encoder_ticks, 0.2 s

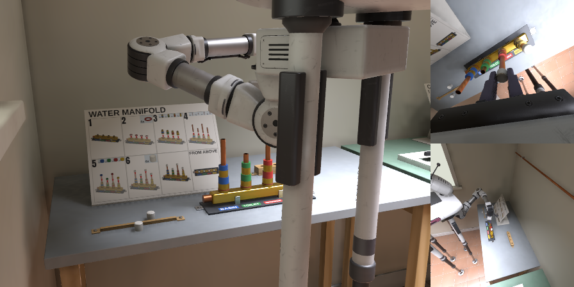R joints -17 107 73 127 66 92 115, 463 -274 1057, 0 0 -100, -75 -67 0, 21. Torso joints 655. Base. Camera -209 717 1292, 64 -73 -24, -75 -66 -2
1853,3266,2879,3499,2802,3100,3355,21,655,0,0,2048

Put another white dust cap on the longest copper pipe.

1854,3259,2893,3506,2816,3091,3352,0,655,0,0,2048
